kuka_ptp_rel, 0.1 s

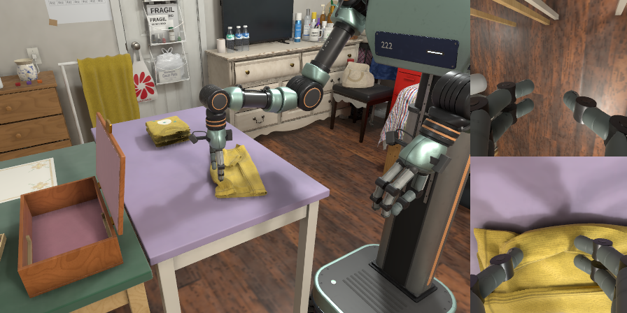R joints 26 6 75 5 -102 107, 555 -278 42, 0 0 -100, -32 -95 0, 55, tips 0 -36 146, 12 35 147, -12 35 147. L joints -3 8 136 13 -106 7, 435 231 172, 42 -10 -90, -91 2 -42, 31, tips 0 25 146, 12 -23 147, -12 -23 147. Torso joints 745. Base. Camera 941 551 563, -42 -78 -46, -87 49 -3

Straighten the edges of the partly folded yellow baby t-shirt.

R: PTP_REL {A1 -0.22, A2 0.00, A3 -0.33, A4 0.00, A5 0.55, A6 -0.03}
R: GRIP(55.3)
L: GRIP(30.9)
